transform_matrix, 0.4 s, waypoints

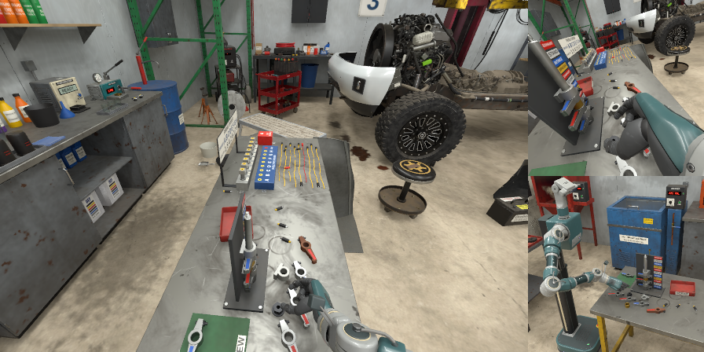R 483 -69 910, 34 69 -64, 90 -44 0, 26, tips 15 18 124, 15 75 125, 6 43 74, -10 40 66, -21 39 59. Base. Camera 142 -4 1509, 84 0 -55, 0 -100 0
matrix: 0.279 0.898 0.342 0.483 0.575 -0.441 0.690 -0.069 0.770 0.004 -0.639 0.910; gripper: 0.026; thumb: 0.015 0.018 0.124; index: 0.015 0.075 0.125; middle: 0.006 0.043 0.074; ring: -0.010 0.040 0.066; little: -0.021 0.039 0.059
base: 0.000 0.000 0.000

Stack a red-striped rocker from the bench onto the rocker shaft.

matrix: 0.416 0.757 0.505 0.401 0.492 -0.654 0.575 -0.095 0.765 0.010 -0.644 0.854; index: 0.015 0.074 0.125; little: -0.022 0.039 0.059
